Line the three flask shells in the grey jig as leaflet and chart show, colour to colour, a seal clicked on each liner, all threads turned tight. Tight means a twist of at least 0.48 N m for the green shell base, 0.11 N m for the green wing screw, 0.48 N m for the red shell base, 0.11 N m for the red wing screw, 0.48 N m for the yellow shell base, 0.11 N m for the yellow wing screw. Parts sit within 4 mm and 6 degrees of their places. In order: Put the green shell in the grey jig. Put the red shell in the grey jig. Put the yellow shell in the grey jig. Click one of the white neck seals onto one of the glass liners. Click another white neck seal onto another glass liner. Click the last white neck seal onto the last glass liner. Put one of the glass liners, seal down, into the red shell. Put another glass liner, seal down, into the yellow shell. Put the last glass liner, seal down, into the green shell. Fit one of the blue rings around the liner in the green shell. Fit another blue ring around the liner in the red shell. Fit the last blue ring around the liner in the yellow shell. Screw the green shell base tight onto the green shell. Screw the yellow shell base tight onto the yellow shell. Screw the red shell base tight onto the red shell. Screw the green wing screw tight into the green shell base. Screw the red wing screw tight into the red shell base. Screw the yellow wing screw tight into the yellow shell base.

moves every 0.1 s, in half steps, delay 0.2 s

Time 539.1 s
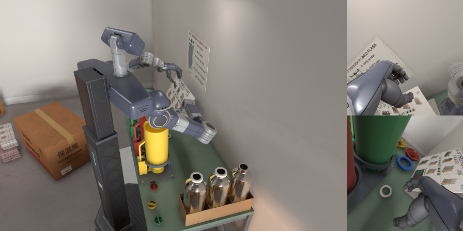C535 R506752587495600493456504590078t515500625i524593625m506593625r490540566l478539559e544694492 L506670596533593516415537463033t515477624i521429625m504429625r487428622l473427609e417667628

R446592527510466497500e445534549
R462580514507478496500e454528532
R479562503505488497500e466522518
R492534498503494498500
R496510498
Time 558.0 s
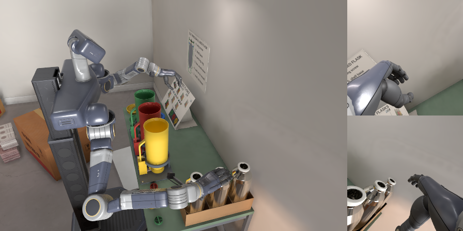C535 R549702417548580536567440544096t516473614i521619615m504620617r487620614l472616593e435698383 L505670572543590500412542478033t515477624i521429625m504429625r487428622l473427609e415677615

R528490563545542473500t500501500i499500500
R519490559547540474500t500502501i499500500e488576605
R509490558548540476500t500502501i500501500e489578637
R495494554552536481500t500500501m500501500e482570662
R478498548552532485500e473548665
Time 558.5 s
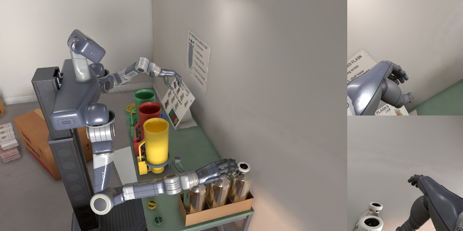C535 R558698433580547538555418487096t515475615i520619616m504618617r487620614l472616593e431719406 L505670572543590500412542478033t515477624i521429625m504429625r487428622l473427609e415677615

R459512536548526495500e456524649
R446518523542516500500e444504629
R435524508538510505500e438488619
R425538503536504509500e432474620
R422544491532502511500e438462614
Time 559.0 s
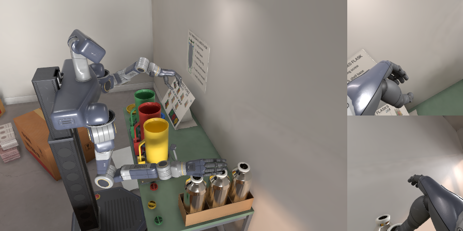C535 R550700443591526532541431440096t515475616i521619616m504619617r487620614l472616593e421730447 L505670572543590500412542478033t515477624i521429625m504429625r487428622l473427609e415677615

R422552482533500513500
R417564475534500515500
R417574470537502515500
R421582468537506511500
R423586469536508506500e494458560
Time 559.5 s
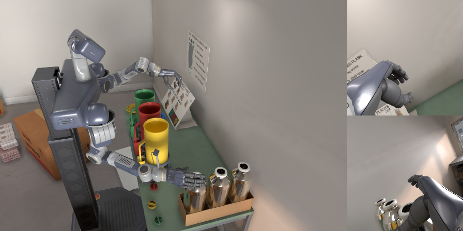C535 R528714439589525538545459421096t515475616i521619616m504619617r487620614l472616593e405719476 L505670572543590500412542478033t515477624i521429625m504429625r487428622l473427609e415677615

R426590470537512499500
R434592472536514495500
R454582481533512489500
R475566489528512488500e521506504
R506546499522510489500
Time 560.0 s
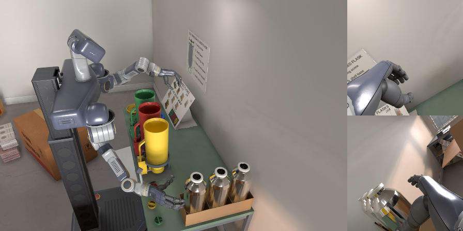C535 R508738432593513535537489408096t515475616i521619616m504619617r487620614l472616593e404709491 L505670572543590500412542478033t515477624i521429625m504429625r487428622l473427609e415677615

R528530509515506491500
R523516507508504493500
R508504502
hold
hold
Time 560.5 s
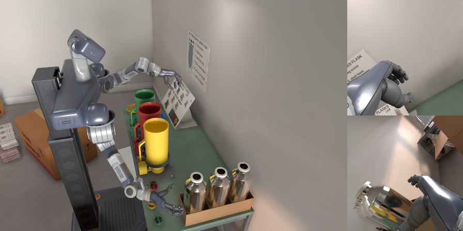C535 R511747433596500529529500404096t515475616i521619616m504619617r487620614l472616593e411711492 L505670572543590500412542478033t515477624i521429625m504429625r487428622l473427609e415677615

hold
hold
R501500497
R501502497
hold
hold
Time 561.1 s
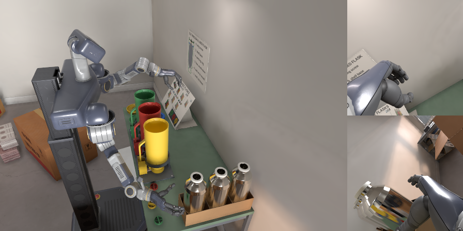C535 R511747433595500530530499405096t515475616i521619616m504619617r487620614l472616593e411711492 L505670572543590500412542478033t515477624i521429625m504429625r487428622l473427609e415677615

hold
R477500488
R456500477500502500500
R449498477500504500500
R455498480500504500500
R473500486
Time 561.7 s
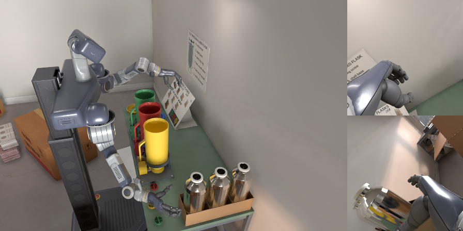C535 R507747430596500529529499404096t515475616i521619616m504619617r487620614l472616593e409710492 L505670572543590500412542478033t515477624i521429625m504429625r487428622l473427609e415677615

hold
hold
hold
B500500501
B498500508
B495501522
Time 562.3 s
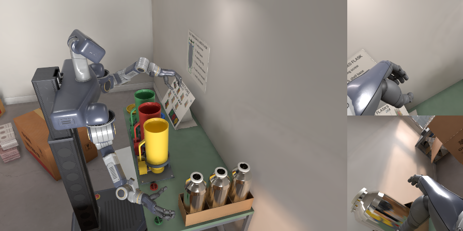C535 R501747428596500528528499404096t515475616i521619616m504619617r487620614l472616593e408709493 L505670572543590500412542478033t515477624i521429625m504429625r487428622l473427609e415677615

R497498499 B491502538
B487502551
B484502561
B483502567
B484502569
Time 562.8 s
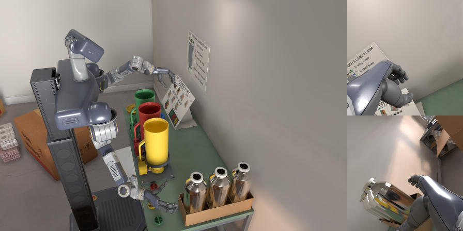C535 R503747439593500538538499407096t515475616i521619616m504619617r487620614l472616593e404709494 L493670583542591504415541469033t515477624i521429625m504429625r487428622l473427609e398677616

B484502567
B485502560
B488502550
B492501537
B495501522
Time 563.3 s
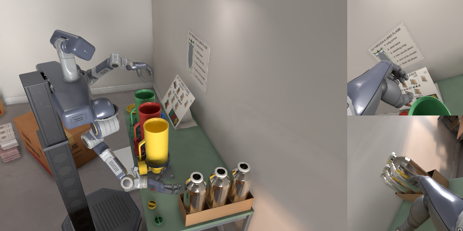C535 R503747466581500559559499419096t515475616i521619616m504619617r487620614l472616593e394709494 L457670603540590515425542449033t515477624i521429625m504429625r487428622l473427609e358677612

hold
hold
hold
hold
hold
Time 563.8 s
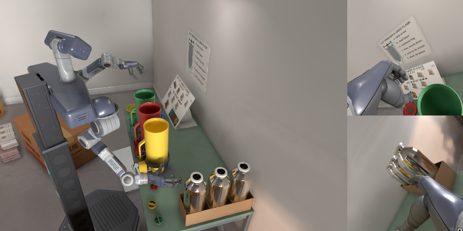C535 R502747474576500565565499424096t515475616i521619616m504619617r487620614l472616593e391709494 L446670607539590518429542443033t515477624i521429625m504429625r487428622l473427609e347678608

hold
hold
hold
R495500473500504500500
R491502442500506500500
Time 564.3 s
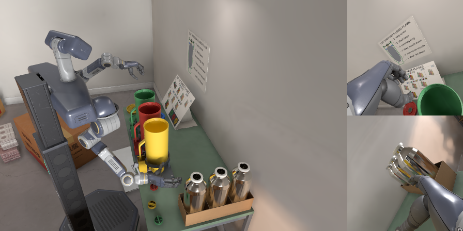C535 R502747474576500565565499424096t515475616i521619616m504619617r487620614l472616593e391709494 L446670607539590518429542443033t515477624i521429625m504429625r487428622l473427609e347677609

R490502413500510500500
R496502395502512499500
R511502389502510499500
R526500391500508500500
R542498396500508500500
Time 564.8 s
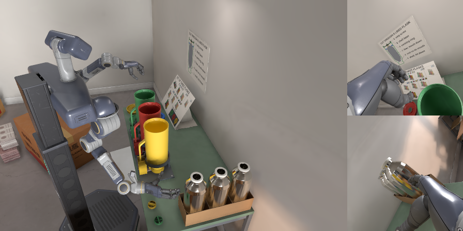C535 R501747453581500559559499419096t515475616i521619616m504619617r487620614l472616593e393713491 L446670607539590518429542443033t515477624i521429625m504429625r487428622l473427609e347677609

R550500405
R545498424
R535498446501502502500
R519498473
R504498491
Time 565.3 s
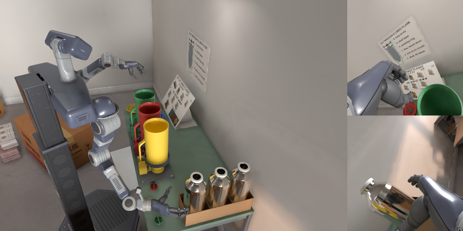C535 R512747429583499556556499417096t515475616i521619616m504619617r487620614l472616593e406724477 L446670606539590518429542443033t515477624i521429625m504429625r487428622l473427609e347677609

hold
hold
R520502514
R540502528500502500500
R549500536
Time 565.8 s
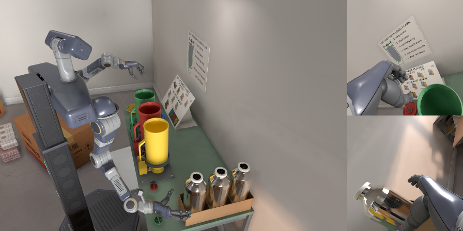C535 R514747427583500555555500417096t515475616i521619616m504619617r487620614l472616593e409725475 L446670607539590518429542443033t515477624i521429625m504429625r487428622l473427609e347677609

R551500535
R549500531
R541500527
R524500516
hold
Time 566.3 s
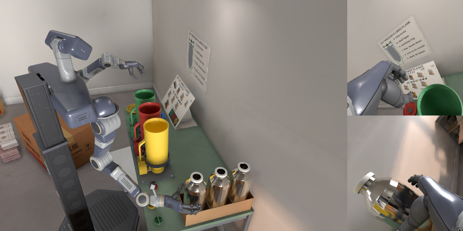C535 R528747436584500555555500416096t515475616i521619616m504619617r487620614l472616593e410726472 L446670607539590518429542443033t515477624i521429625m504429625r487428622l473427609e347677609

hold
Rt500502501i500495503m500496503r500496503l500495504
Rt500512506i500487508m500488507r500488507l500488509
Rt500512507i500487508m500488508r500488507
Ri500486506m500488505r500488505l500489507
Rt500500501i500486503m500488502r500489502l500490505
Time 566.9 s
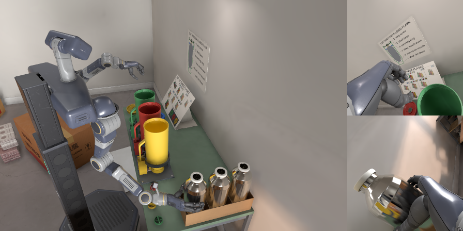C535 R530747438584500555555500416096t515478618i521615619m504615620r487615617l472610599e411727471 L446670607539590518429542443033t515477624i521429625m504429625r487428622l473427609e347677609

Rt500492495i500499500m500488500r500489501l500495502
Rt501508503i500497501m500500501r500499500l500501500
Rt503535508i499491503m500499501r500499500
Rt503554506i499478504m500495501r500498500
Rt500551502i499474504m500487501r500493501l499505498
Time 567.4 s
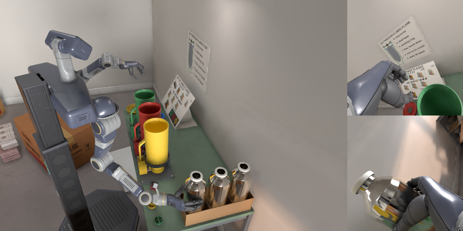C535 R530747437584500555555500416096t514479619i521603625m504601625r488600622l473597606e411727471 L446670606539590518429542443033t515477624i521429625m504429625r487428622l473427609e347677609

Rt499548500i499469503m500482500r500490502
Rt498546500i499468503m500481500l500499500
Rt497546500r501490502
Rt497547500i500469503m501482500l500497502
Rl500497502
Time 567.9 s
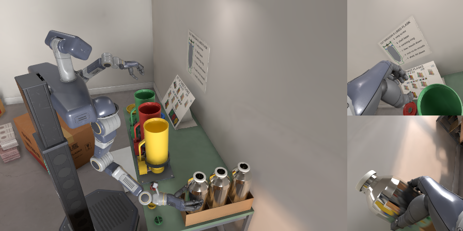C535 R530747438584500555555500416096t517492624i521603625m504604626r487603621l472601604e411727471 L446670607539590518429542443033t515477624i521429625m504429625r487428622l473427609e347677609

hold
Lt500504500i501495501m500498500r500501500
Rt495547500l499499501 Lt500514502i501484502m500489502r501513493l501506499
Lt500526501i502474501m501476502r502529475l504523490
Lt500530498i502474498m502470500r503530455l506533472
Lt500522497i502482497m502475498r502516458l505528458
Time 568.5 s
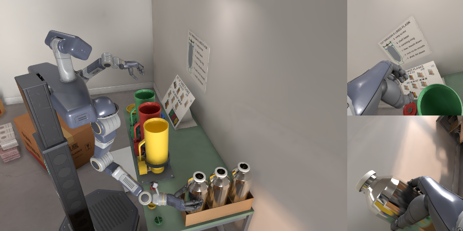C535 R530747437584500555555500416096t517492624i521602625m504603626r488602622l473597606e411727471 L446670607539590518429542443042t515482625i521423627m504426626r487432620l473428609e347677609

Rt495547500l501500500 Li501490497r501504474l502512465
Lr500500491
hold
R499496498t494547500l500498501 Lr500500498l501500498
R501474497 Lr500500498l501500498
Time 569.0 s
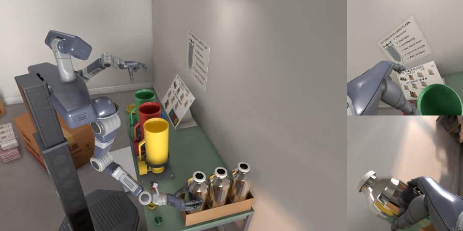C535 R530747438584500555555500416096t516492624i521602625m504603625r488602622l473598605e411727471 L446670607539590518429542443096t515512623i523396625m506394625r490460571l479462564e347677609

R501448497 Lr500500498
R501426497 Lr500500498l500500498
R497414499t501546501l499498501
R497400499
R496390498 Lr500499499l500499499
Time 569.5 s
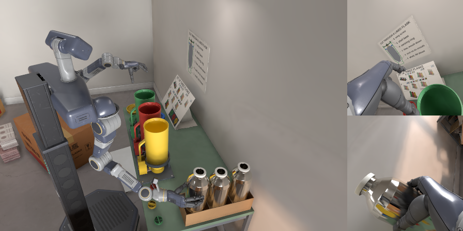C535 R530738438584501555555500416096t511491624i521601626m504603625r487603621l473599605e408726472 L447670606539590518429542443096t515513623i523397625m506394625r490461568l479462561e347677609

R489386493498500492500t502546501
R480384493496500486500
R481382504494502482500t503546501l499497501
R490382518488504479500
R498386536479506477500
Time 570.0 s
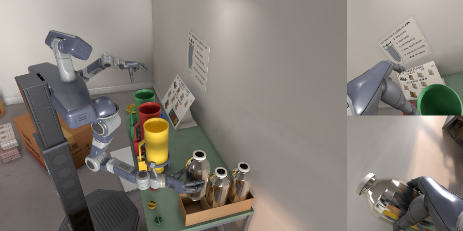C535 R528709437584498554554496416096t511491624i521601626m504603626r487603621l472599605e405725470 L447670606539590518429542443096t515513623i523397625m506394625r490460566l479461560e347677609

R500390551473506474500
R500398567467508473500t501547501m500485500l499501500
R498406578463512473500
R489416588459514473500
R480424596454514474500l500498501
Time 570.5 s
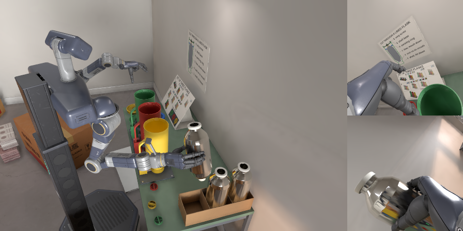C535 R527679448586492551546467418096t514490624i521600626m504602626r487601622l472597606e405726467 L447670606539590518429542443096t515513623i523397625m506394625r490460566l479461560e347677609

R472434601451512473500
R467444601449512472500
R462454600446510472500
R457462596446510472500
R454470595446508472500
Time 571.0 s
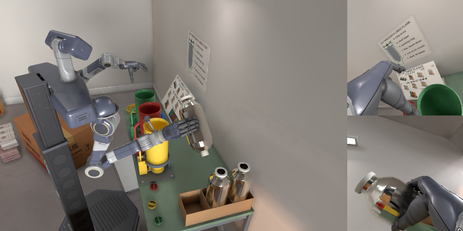C535 R522660475590491543523425438096t514490624i521600626m504602626r487601622l472597606e405726459 L446670607539590518429542443096t515513623i523397625m506394625r490460566l479461560e347677609

R455478592444506473500
R453486589444506473500
R451488585444506473500
R451492585443506475500t499546501l499500500
R450496584443506475500
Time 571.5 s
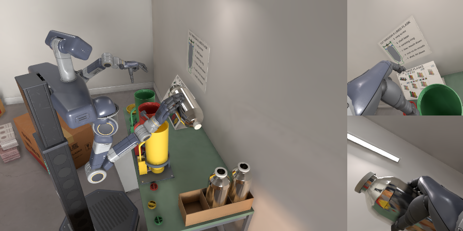C535 R509653500591490540496401484096t515490624i521600626m504602626r487601622l472597606e408727452 L446670607539590518429542443096t515513623i523397625m506394625r490460566l479461560e347677609

R449500582443506475500
R448502580442506474500t498546501l500501499
R444506578442504474500
R443510576443504475500
R441512573443504475500t496546501m500485500l500503499
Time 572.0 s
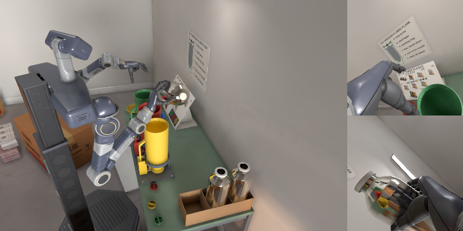C535 R495652523591489540474411537096t516490624i521600626m504601626r488601622l472596606e413728449 L446670607539590518429542443096t515513623i523397625m506394625r490460566l479461560e347677609

R440516571441504475500
R438520567441504475500
R437522563442502477500l500498501
R437526558444500480500e572498566
R437530551444500484500
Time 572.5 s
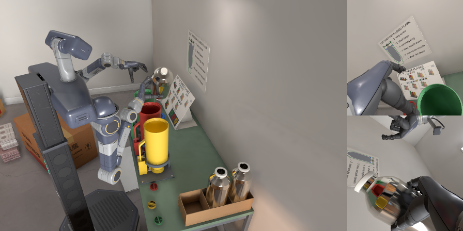C535 R479656543591490541459451577096t516490624i521600626m504601626r488601622l472598606e427730453 L446670607539590518429542443096t515513623i523397625m506394625r490460566l479461560e347677609

R448530538450500490500t495545501i500471502
R458524527462498495500
R477514512478500499500
R491504501493500500500
hold
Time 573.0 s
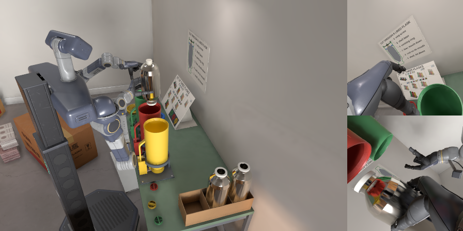C535 R464664557590498544456497590096t515490624i522600626m504601626r488601622l472596606e443727473 L446670607539590518429542443096t515513623i523397625m506394625r490460566l479461560e347677609

hold
hold
hold
R495520496499500503500
R490544492499500505500t494544501 L500496493t500496501i500503500m500504500
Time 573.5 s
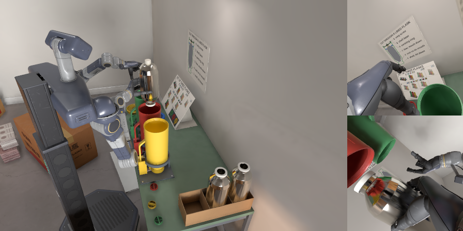C535 R463665557590500544456500590096t515490624i522600626m504601626r488601622l473596606e444727475 L446670607539590518429542443096t515513623i523397625m506394625r490460566l479461560e347677608

R491558493499500505500 L512482474500504504500t500488501i500511500m500512500
R497562495 L526466450501508509500t500489501m500512500
R501564497 L540450427501512513500t500487500m500512500
R501560497 L547438411500516516500t500488500i501508499m500512500e599404518
R500552496 L546430405499520517500t500495500i501500500m500503500e599402506
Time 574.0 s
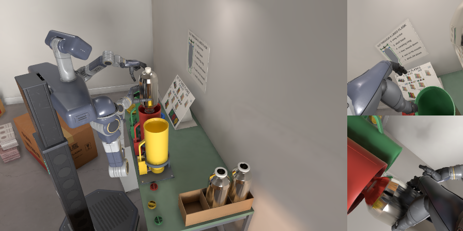C535 R462679557590504544456500590096t514490623i522600626m504601626r488601622l473596606e435730461 L450665600535592516425538446080t515501624i523408626m506405625r490460566l479461560e353672611

R498542497 L540426406496524516500t500487500i500508500m500506499r500500498l500500499e596410489
R498524497t497544502i499472502l501498501 L534424405494530517500t500497500i500503500m500503500r500500499l500501500e585422482
L531426407494536517500t500497500i500504500m500505500l500501500
R499498498 L529436413493538516500t500493500i500503500m500504500l501500500
L526454422492536519500t501477496i499511499m500510498r500499498l500499498
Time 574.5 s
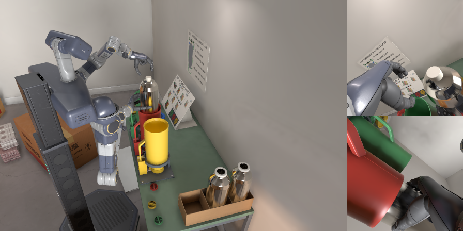C535 R462691557590503544456500590096t514490623i522600626m504601626r488601622l473596606e424729448 L461646574522597507409523465058t515488624i524415625m506415625r490460565l479461559e379647611

L518488440498528520500t500495500i500503500m500503500r500500501l500499500
L512516458501518518500t500508500i500499500m500498501
L506518478502510511500
hold
Li500499500
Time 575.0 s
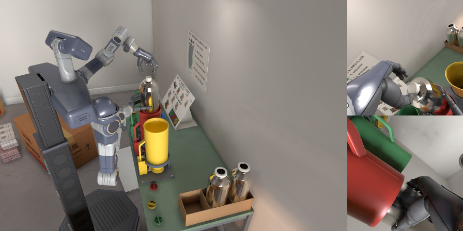C535 R462691557590504544456500590096t514489623i522600626m504601626r488601622l473596606e424729448 L466641558506600501401506489049t515483624i524419625m506419625r490460566l479461559e395638603

Rt498544502i499473502r499492501l499499500
hold
hold
Rt498545502l500501499
L501498497
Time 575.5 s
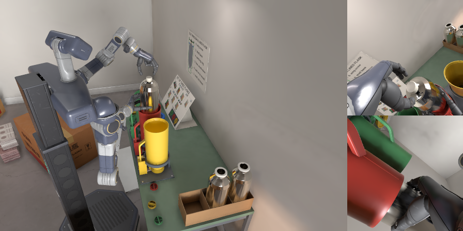C535 R462691557590504544456500590096t515489623i521599626m504601626r487600622l472595607e424729448 L466642558506600500401506490056t515488624i524418625m506417625r490460566l479461559e396638602

hold
hold
hold
L502516499
Rt495545502 L507534500
L508540502e495522508
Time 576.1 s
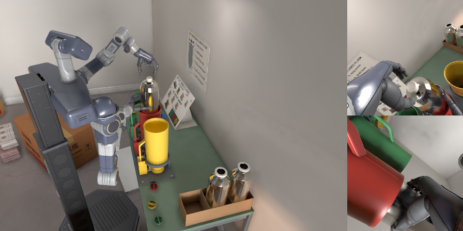C535 R462691557590504544456500590096t516489623i521600626m504600626r487600622l473595607e424729448 L466642558506600500401506490056t515488624i524418625m506417625r490460566l479461559e396638602

L507536500501500502500e496514505
L503522498
R498498497
hold
Lt500495500i500504500m500504500
